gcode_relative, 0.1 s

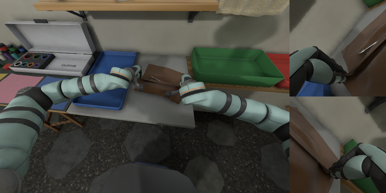R 573 -109 35, 32 -4 -95, 94 -11 32, 0, tips 11 38 105, 18 41 105, 2 39 104. L 610 117 34, 31 -5 -95, -93 17 -32, 0, tips 12 -35 105, 18 -41 105, 3 -41 106. Base. Head 9 41. Camera 213 13 455, 54 11 -83, 14 -99 -4

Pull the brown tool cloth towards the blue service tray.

T1 G91 G1 X-1.5 Y0.0 Z7.3 A0.2 B0.7 C0.0 S0.3
T1 M100 (middle) 0.0 -1.1 -0.2
T2 G91 G1 X-2.1 Y0.2 Z6.8 A0.1 B1.0 C0.2 S0.0
